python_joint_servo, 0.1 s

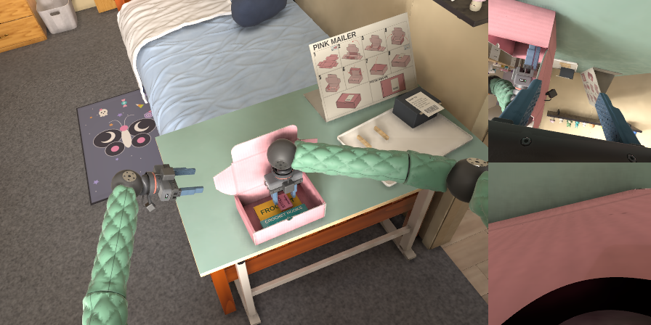R joints 66 19 -74 83 66 -94 58, 847 25 45, 0 0 -100, 2 -100 0, 53. L joints 64 43 -63 66 133 -72 98, 949 277 154, 2 -90 -43, 100 3 0, 70. Torso joints 753. Base. Camera 123 327 1129, 64 -16 -75, -36 -93 -10
right.servo_j([1.155, 0.338, -1.285, 1.444, 1.159, -1.643, 1.010])
right.gripper.move(0.053)
left.servo_j([1.110, 0.756, -1.095, 1.159, 2.317, -1.252, 1.717])
left.gripper.move(0.070)
torso.move(0.753)
base.move(0.000, 0.000, 0.000)

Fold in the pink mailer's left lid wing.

right.servo_j([1.183, 0.350, -1.250, 1.475, 1.193, -1.697, 1.039])
right.gripper.move(0.060)
left.servo_j([1.112, 0.754, -1.096, 1.158, 2.315, -1.253, 1.719])
